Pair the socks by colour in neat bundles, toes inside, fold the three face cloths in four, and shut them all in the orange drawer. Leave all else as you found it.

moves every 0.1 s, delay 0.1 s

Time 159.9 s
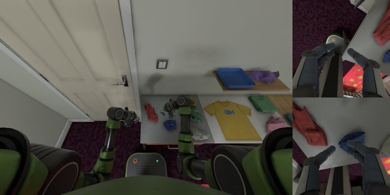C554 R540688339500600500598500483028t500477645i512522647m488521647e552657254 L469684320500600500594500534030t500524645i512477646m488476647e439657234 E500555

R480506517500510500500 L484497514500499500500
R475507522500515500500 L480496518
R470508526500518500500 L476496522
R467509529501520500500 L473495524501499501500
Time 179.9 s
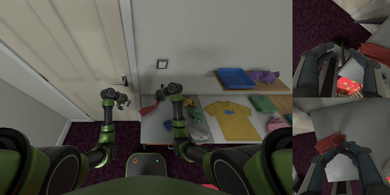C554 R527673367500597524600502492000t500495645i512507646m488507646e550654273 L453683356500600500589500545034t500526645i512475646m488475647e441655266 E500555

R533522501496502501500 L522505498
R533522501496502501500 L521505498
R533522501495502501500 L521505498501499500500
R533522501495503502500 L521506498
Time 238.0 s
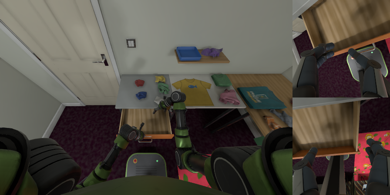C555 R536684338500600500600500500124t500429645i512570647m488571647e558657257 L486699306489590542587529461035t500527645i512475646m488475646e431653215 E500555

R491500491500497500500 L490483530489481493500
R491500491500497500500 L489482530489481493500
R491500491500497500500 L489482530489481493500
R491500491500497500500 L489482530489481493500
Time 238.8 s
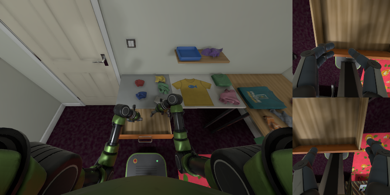C555 R530685332500600500600500507124t500429645i512570647m488571647e557658253 L478688326493599512600507500035t500527645i512475646m488475646e448658239 E500555

R492500493500497500500 L491485526490483493500
R493500493 L492487522492486494500
R495500494 L494490516494490496500
R497500496500499500500 L496494510497494498500
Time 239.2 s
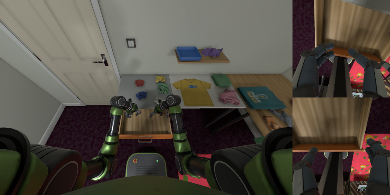C555 R528685330500600500600500510124t500429645i512570647m488571647e557658251 L476683334499600501599501517035t500527645i512475646m488475646e449658250 E500555

hold
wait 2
L500499499
hold
hold
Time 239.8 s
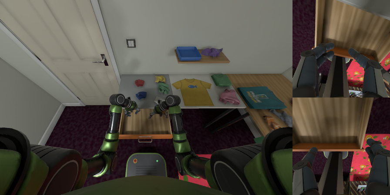C555 R528685330500600500599500511124t500429645i512570647m488571647e557658251 L475683335500600500598500519035t500527645i512475646m488475646e449658252 E500555

hold
B506500500
B515500500
B526501500
B536501500
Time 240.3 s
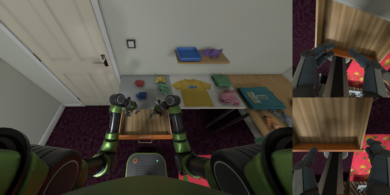C555 R527685333500600500599500511124t500429645i512570647m488571647e557658257 L475682338500600500598500519035t500527645i512475646m488475646e449658257 E500555

B545501500
B550501500
B553501500
B554501500
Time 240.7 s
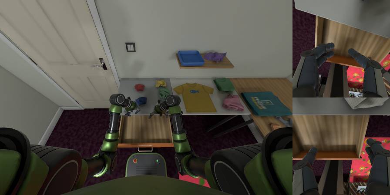C555 R523682336500600500599500511124t500429645i512570647m488571647e553655258 L471680341500600500598500519035t500527645i512475646m488475646e445655258 E500555

B553501499
B549501499
B544501500
B536501500
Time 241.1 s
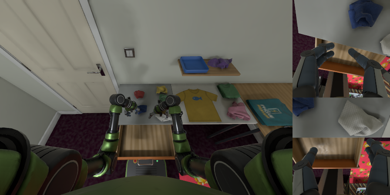C555 R523684333500600500600500510124t500429645i512570647m488571647e552656254 L471681339500600500598500519035t500527645i512475646m488475646e444656255 E500555

B527500500
B516500500
hold
hold
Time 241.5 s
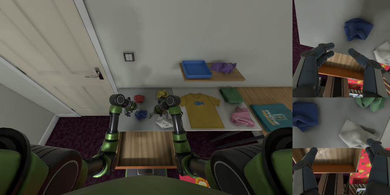C555 R524681331500600499599500510124t500429645i512570647m488571647e553654251 L472679336500600500598500519035t500527645i512475646m488475646e445654252 E500555

hold
hold
hold
hold
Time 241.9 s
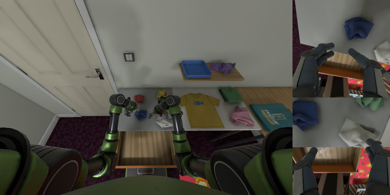C555 R524683330500600500600500509124t500429645i512570647m488571647e552656252 L472681336500600500598500518035t500527645i512475646m488475646e445656253 E500555

hold
hold
hold
hold
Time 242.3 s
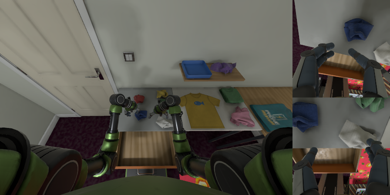C555 R524681331500600500599500510124t500429645i512570647m488571647e553654252 L472679336500600500598500519035t500527645i512475646m488475646e445654253 E500555

hold
hold
R497500501t500503500i500497500m500496500 L501500506t500506500i500494500m500494500
R494501502t500508502i500494501m500495501 L502500512t500514500i500486500m500486500
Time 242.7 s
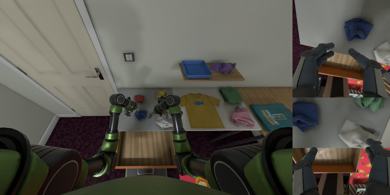C555 R524681332500600500599500510124t500429645i512570647m488571647e553654253 L472679337500600500598500519035t500527645i512475646m488475646e445654254 E500555

R490501504500499500500t500503500i500497500m500498500 L503501521t500522500i500478500m500478500
R487502505t500508502i500494501m500495501 L503502528t500526500i500474500m500474500
R484502507t500498499i500501499m500500499 L504502534t500528500i500472500m500472500
R483503508500499500500 L504502538t500522500i500478500m500478500
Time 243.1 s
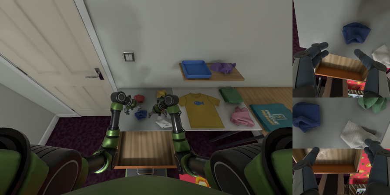C555 R521682333500600500599500511115t500434646i512565647m488567647e552654254 L472679343500600500598500519073t500546646i512456647m488456647e446653259 E500555

R481503509500498500500i500503499m500502499 L505502540
R481503509i500502500 L505502541
R481503509501498501500 L505502541
R481502509 L505502541m500499500
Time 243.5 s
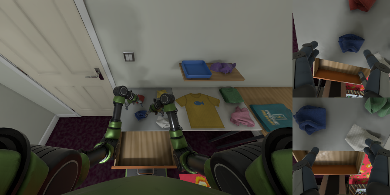C555 R514683336501600499599499513117t500432645i512567646m488566647e551653259 L474681357500600499598500519117t500568646i512434647m488434647e448649274 E500555

R481503509 L505503542
R480503509500498500500 L505503541
R480505509 L505504540
R479507509500498500500 L505506538
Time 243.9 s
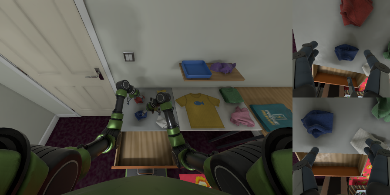C555 R508684339500600500599500514118t500432645i512567647m488566647e549652263 L476682371500600499598500519117t500568646i512434647m488433647e449644286 E500555

R477510509 L506511535
R475514510500498501500 L506516531
R473518510500497501500 L507522527
R471521511 L507525524
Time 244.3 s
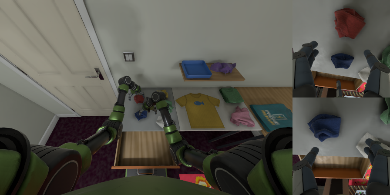C555 R501688343500600500599500516118t500432645i512567647m488566647e546651267 L478686382500600499598500519117t500568646i512434647m488433647e450639295 E500555

R472522510501497500500 L506526521
R474521510501497500500 L506524519
R478518508 L505521516
R482514507 L504516512
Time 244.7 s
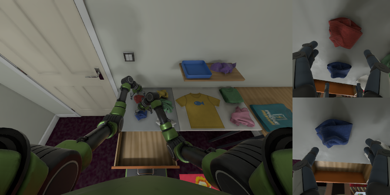C555 R492695346500600500598500519118t500432645i512567647m488566647e542649271 L480695390500600499598500519117t500568646i512434647m488433647e452634302 E500555

R489509503 L503510507
hold
hold
L500500499
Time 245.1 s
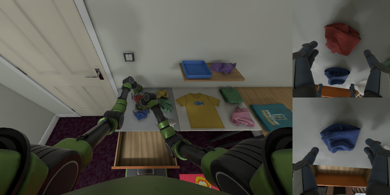C555 R488698347500600500598500520118t500432645i512567647m488566647e541649272 L481698392500600500598500519117t500568646i512434647m488433647e452632304 E500555

R500499499500499500500
hold
hold
hold
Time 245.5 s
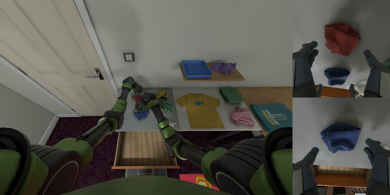C555 R488698348500600500598500521118t500432645i512567647m488566647e541649273 L480698393500600500598500519117t500568646i512434647m488433647e452632304 E500555

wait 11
L500498499
hold
hold
hold
R500504499 L501503499
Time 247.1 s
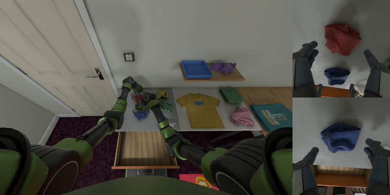C555 R488698348500600500598500521118t500432645i512567647m488566647e541649273 L480698393500600500598500519117t500568646i512434647m488433647e452632304 E500555

R500508500 L501508499
R500514500 L501513500
R500518500 L500517501
R501520500 L500520501
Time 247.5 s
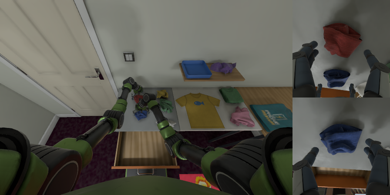C555 R488701348500600500598500521118t500432645i512567647m488566647e541649273 L481701393500600500598500519117t500568646i512434647m488433647e452631304 E500555

R500520500 L500520501
R500518500 L500518500501500500500
R500515499500501501500 L500514500
L500509500
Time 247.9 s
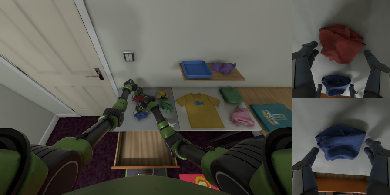C555 R488708348500600500598500521118t500432645i512567647m488566647e541649273 L481708393500600500598500519117t500568646i512434647m488433647e453629307 E500555

R501504499
R501501499501500500500
hold
hold
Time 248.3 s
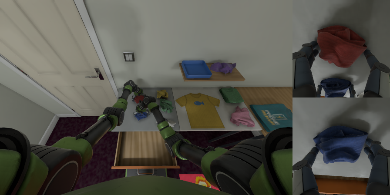C555 R488709348500600500598500520118t500432645i512567647m488566647e541649273 L481709394500600500598500519117t500568646i512434647m488433647e453628308 E500555

hold
Rt500509500i500491500m500491500 Lt500492500i500507500m500508500
Rt500512500i500488500m500488500 Lt500488500i500511500m500511500
Rt500512500i500488500m500488500 Lt500488500i500511500m500511500
Rt500512500i500488500m500488500 Lt500489500i500510500m500511500
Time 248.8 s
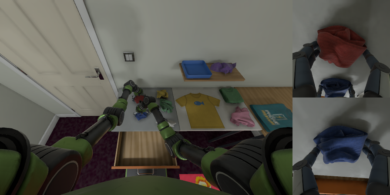C555 R488709348500600500598500520100t500441646i512559647m488558647e541649273 L481709394500600500598500519101t500560646i512441647m488441647e453628308 E500555

Rt500512500i500488500m500488500 Lt500489500i500511500m500511500
Rt500512500i500488500m500488500 Lt500489500i500511500m500511500
Rt500512500i500488500m500488500 Lt500489500i500511500m500511500
Rt500505500i500496500m500496500 Lt500489500i500511500m500511500
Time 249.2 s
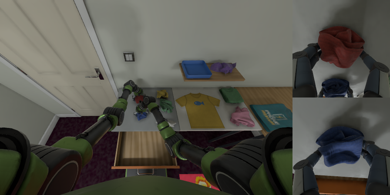C555 R488709348500600500598500520074t500454646i512546647m488545647e541649272 L481709394500600500598500519077t500547646i512453647m488453647e453628308 E500555

Rt500519498i500486499m500486499 Lt500488499i500509499m500509499
Rt500531492i500476496m500476496 Lt500475495i500519497m500519497
Rt500534489i500472494m500472494 Lt500467489i500526494m500526494
Rt500524492i500478495m500478495 Lt500475493i500522496m500522496
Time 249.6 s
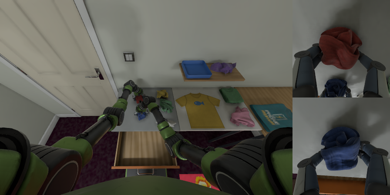C555 R488709348500600500598500520033t500477642i512528645m488527645e541649273 L481709394500600500598500519043t500528644i512468646m488468645e453628308 E500555

Rt500509499i500488498m500488498 Lt500488497i500513498m500513498
Rt500499504i500496501m500496501 Lt500500503i500504501m500504501
Rt500497504i500499502m500499502 Lt500503504i500501502m500501502
Rt500497503i500500502 Lt500503503i500500501m500500501
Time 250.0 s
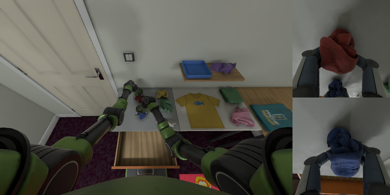C555 R488709348500600500598500520015t500486641i512518644m488517644e541649273 L481709394500600500598500519016t500515641i512481644m488482644e453628308 E500555

Rt500498502m500500501 Lt500502502i500500501m500500501
Rt500498502i500500501 Lt500502502m500500501
Li500500501m500499501
Rt500499501m500500501 Lt500501501
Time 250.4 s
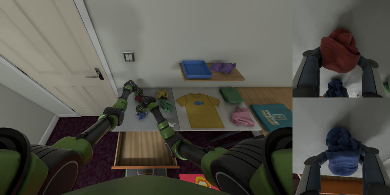C555 R488709348500600500598500520020t500482644i512519646m488518646e541649273 L481709394500600500598500519021t500519644i512480646m488480646e453628308 E500555

hold
hold
hold
hold
Lt500501500
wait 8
R500493498t500499500 L500492497
R501486497 L500485496
R502478495500501500500 L499477493
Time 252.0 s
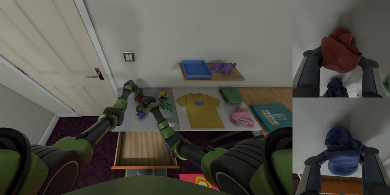C555 R488709348500600500598500520022t500481645i512519646m488519647e541649272 L481709394500600500598500519024t500521645i512480646m488480646e453629307 E500555

R504472493 L499472490
R506471489499502500500t500501500 L498471484499500500500
R508473485 L498473479
R511480480499502499500 L497479472
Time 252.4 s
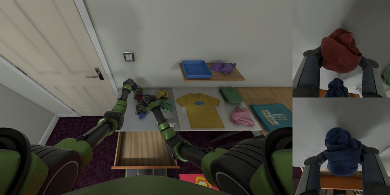C555 R489701346500600500598500519023t500479645i512519646m488519647e542650270 L480701391500600501598500519024t500521645i512480646m488480646e452633302 E500555

R514486475500502499500 L496486465
R516492472500503500500 L495491460
R517496469500503500500 L495495457
R517497468500503500500 L495496456
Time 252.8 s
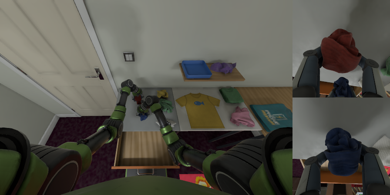C555 R493696339500600500599500517022t500480645i512519646m488519647e545652264 L479696381500600500598500519024t500521645i512480646m488480646e451641292 E500555

R518498468500503500500 L495497455
R518499468500503500500 L495498455
R518499468500503500500 L495498455
R517499468 L495498455
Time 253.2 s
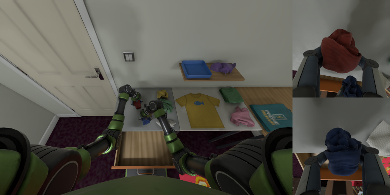C555 R499695329500600500599500513022t500480645i512519646m488519647e550654253 L477695367500600500598500519024t500521645i512480646m488480646e449648279 E500555

R517498468499503500500 L495498456
R517498468499503500500 L495498455
R518499468500503500500 L495498456
R518499468500503499500 L495497455
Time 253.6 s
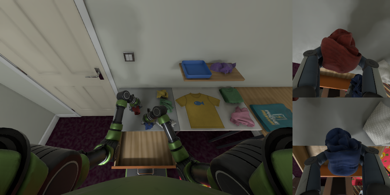C555 R505695318500600500600500510022t500480645i512519646m488519647e556654240 L475694351500600500598500519024t500521645i512480646m488480646e446653262 E500555

R518499468500503499500 L495497455
R517499468 L495498455
R517499468500503500500 L496499456
R515501470 L496501456
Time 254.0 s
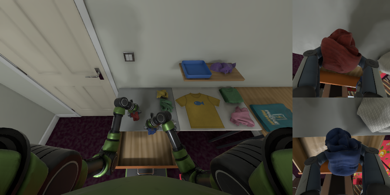C555 R511695308500600500600500507022t500480645i512519646m488519647e560653229 L474694337500600500598500519024t500521645i512480646m488480646e445654248 E500555

R514502471500503500500 L497502456
R511504473 L497504456
R510506474500503500500 L498506456500501500500
R509507475 L498508456
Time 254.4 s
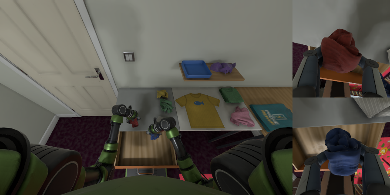C555 R515696300500600500600500504022t500480645i512519646m488519647e563651221 L473694325500600500598500519024t500521645i512480646m488480646e443654238 E500555

R508508475500503500500 L499508456
R508507475 L499508456
R508507476500503500500 L499509456
R508508476 L499509456500501500500
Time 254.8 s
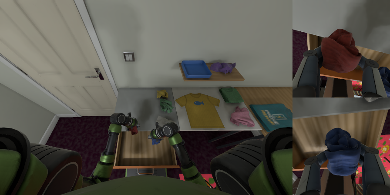C555 R518698292500600500600500501022t500480645i512519646m488519647e568647211 L472697309500600500598500518024t500521645i512480646m488480646e440651220 E500555

R508508476500503500500 L499509456
R507508476500503500500 L498509456
R507508476500503500500 L498509456
R508508476 L498509456499501499500
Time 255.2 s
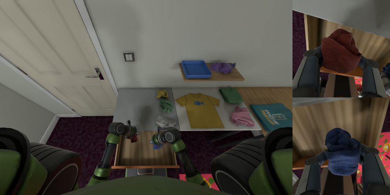C555 R520701284500600500600500498022t500480645i512519646m488519647e572643203 L472700295500600500598500517024t500521645i512480646m488480646e435646207 E500555

R508508476500502500500 L499509457
R508508477500503500500 L499509457500501500500
R507510477 L499510458500501500500
R507513479500503500500 L498513462
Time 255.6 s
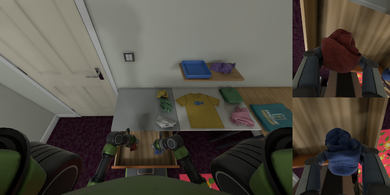C555 R522706275500600500600500494022t500480645i512519646m488519647e575641195 L471706280500600500599500516024t500521645i512480646m488480646e428642194 E500555

R506518482 L498518467
R504524486 L499525474
R503530489 L500531481
R501533492 L500534487
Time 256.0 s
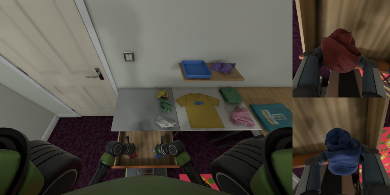C555 R524711270500600500600500492022t500480645i512519646m488519647e578638192 L471711271500600500599500515024t500521645i512480646m488480646e423637190 E500555

R501534495 L500534492
R500530497 L500530494
R500524498 L500524497
R500515498 L500515498
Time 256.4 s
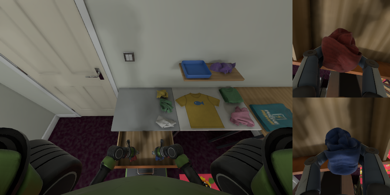C555 R524723267500600500600500492022t500480645i512519646m488519647e579639194 L471722267500600500599500515024t500521645i512480646m488480646e419637191 E500555

R500508499
hold
hold
hold
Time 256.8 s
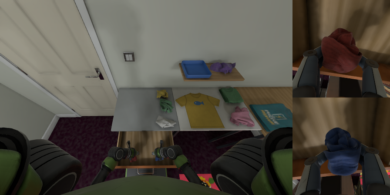C555 R524725267500600500600500492022t500480645i512519646m488519647e579639194 L471725266500600500599500515024t500521645i512480646m488480646e419638192 E500555

hold
hold
L500500501
R500500501 L500501501
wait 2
L500500501
hold
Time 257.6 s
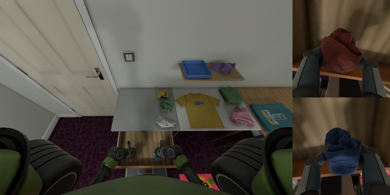C555 R524726267500600500600500492022t500480645i512519646m488519647e579639194 L471726267500600500599500515024t500521645i512480646m488480646e420638192 E500555

hold
R500504500 L500504500
R501509500 L500509500
R501516500 L500516500
R501520500 L500520500
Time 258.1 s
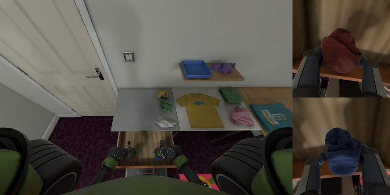C555 R524727267500600500600500492022t500480645i512519646m488519647e578640194 L471727266500600500599500515024t500521645i512480646m488480646e420638192 E500555

R500522500500500499500 L500522500501501501500
R500522500 L500522499
R500520499 L499520499
R501517500 L499517499
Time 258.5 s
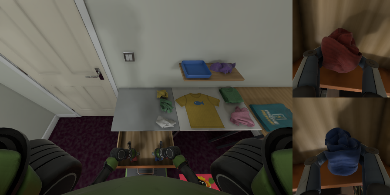C555 R524735267501600500600499492022t500480645i512519646m488519647e578642197 L471735266500600500599500514024t500521645i512480646m488480646e420640195 E500555

R501511500
L500505500
R500502500
hold
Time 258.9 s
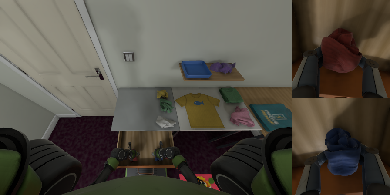C555 R525738267501600500600499492022t500480645i512519646m488519647e577642198 L471738266500600500599500514024t500521645i512480646m488480646e420641196 E500555

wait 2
R500500500 L500501500
R500502500 L500502500
R500503500 L500504500
R500505500 L500505500
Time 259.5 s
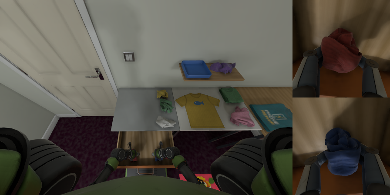C555 R525738267501600500600499492022t500480645i512519646m488519647e577642198 L471738266500600500599500514024t500521645i512480646m488480646e420641196 E500555

R500506500 L500506501
R500507500 L500506501
R500507500 L500507500
R500507500 L500507500
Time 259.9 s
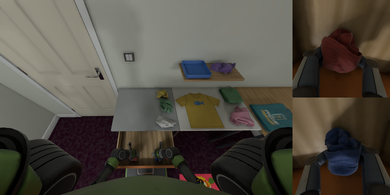C555 R525741267501600500600499492022t500480645i512519646m488519647e577643199 L471740266500600500599500514024t500521645i512480646m488480646e421641197 E500555

R500507500 L500508500
R500507500 L500507500
R500507500 L500508500
R500507500 L500508500i500499500
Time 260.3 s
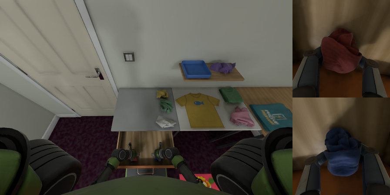C555 R525743267501600500600499492022t500480645i512519646m488519647e576643200 L471742266500600500599500514024t500521645i512480646m488480646e421642197 E500555

R500498500i500501501 L500499500
hold
hold
hold
